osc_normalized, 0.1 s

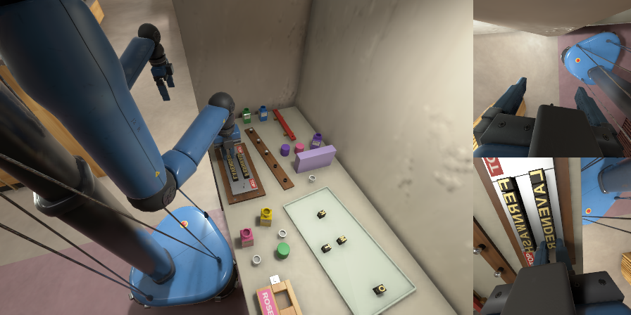R 344 -60 37, 0 0 -100, -94 34 0, 17. L 299 329 143, 1 1 -100, -56 -83 -1, 94. Base. Camera 91 -536 629, 34 57 -75, 82 -57 -6

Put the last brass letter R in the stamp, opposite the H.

[0.000, 0.000, 0.000, 0.000, 0.000, 0.000, 0.32, 0.000, 0.000, 0.000, 0.000, 0.000, 0.000, -1.00, 0.000, 0.000, 0.000]
